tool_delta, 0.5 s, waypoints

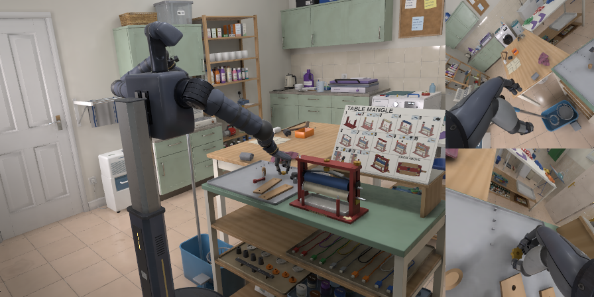R 275 661 1857, 0 100 0, 97 0 25, 11, tips 15 29 124, 16 65 125, 7 45 63, -10 43 56, -22 42 51. L -242 190 2083, 0 100 0, -74 0 -67, 75, tips 15 -2 125, 24 -92 125, 6 -92 126, -10 -40 66, -21 -40 59. Base. Camera 701, -2 26 97, 100 8 0

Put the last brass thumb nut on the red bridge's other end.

R470512421506500475489t501513497i502488497m500500500r500500500l500500500 L500500500500500500501t500500500i500500500m500500500r500500500l500500499 B500500500
